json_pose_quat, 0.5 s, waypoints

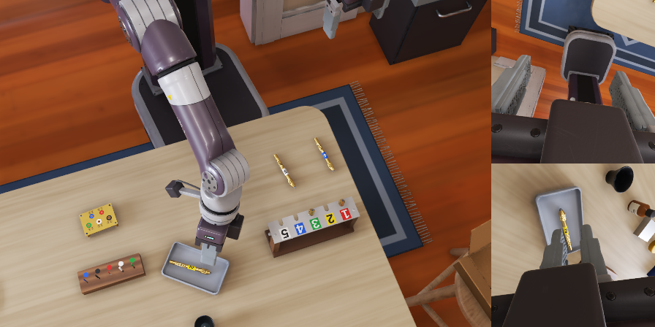R 667 -233 106, 27 -29 -92, 69 -61 39, 20. L 424 188 285, 0 0 -100, 0 -100 0, 94. Camera 934 -298 1179, -35 18 -92, 45 90 0
{"right": {"position": [0.667, -0.233, 0.106], "rotation": [0.190, 0.896, 0.396, 0.064], "gripper": 0.020}, "left": {"position": [0.424, 0.188, 0.285], "rotation": [0.001, 1.000, 0.000, 0.001], "gripper": 0.094}}

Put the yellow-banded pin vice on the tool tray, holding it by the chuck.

{"done": true}
